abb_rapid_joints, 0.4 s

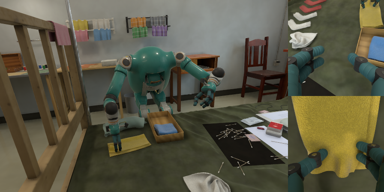R joints 67 39 6 75 31 -104 -3, 606 -378 24, 2 0 -100, 99 12 2, 51, tips 0 -24 146, 12 43 147, -12 45 147. L joints 78 48 -12 92 79 -73 41, 674 112 236, 34 -71 -62, -94 -24 -25, 42, tips 0 30 145, 12 -29 147, -12 -29 147. Torso joints 171. Base. Camera 1448 -365 597, -93 19 -32, 22 97 -6
T_ROB_R: MoveAbsJ [66.8,39.1,5.6,75.5,30.9,-104.2,-2.9], vmax, fine, tool0;
T_ROB_R: g_MoveTo 50.6;
T_ROB_R: Set_thumb [0.0,-23.6,145.9];
T_ROB_R: Set_index [11.5,43.5,146.5];
T_ROB_R: Set_middle [-11.5,44.7,146.5];
T_ROB_L: MoveAbsJ [77.9,48.0,-11.8,92.0,78.7,-72.7,41.4], vmax, fine, tool0;
T_ROB_L: g_MoveTo 41.7;
T_ROB_L: Set_thumb [0.0,29.9,145.3];
T_ROB_L: Set_index [11.5,-28.7,146.7];
T_ROB_L: Set_middle [-11.5,-29.1,146.5];
Set_torso [171.4];
Set_base [0.0,0.0,0.0];

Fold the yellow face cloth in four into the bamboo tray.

T_ROB_R: MoveAbsJ [69.3,37.0,7.4,78.0,28.1,-110.6,10.0], vmax, fine, tool0;
T_ROB_R: g_MoveTo 51.9;
T_ROB_R: Set_thumb [0.0,-24.1,146.2];
T_ROB_R: Set_index [11.5,44.8,146.4];
T_ROB_R: Set_middle [-11.5,45.6,146.5];
T_ROB_L: g_MoveTo 42.1;
T_ROB_L: Set_thumb [0.0,30.4,145.3];
T_ROB_L: Set_index [11.5,-29.0,146.8];
T_ROB_L: Set_middle [-11.5,-30.0,146.4];
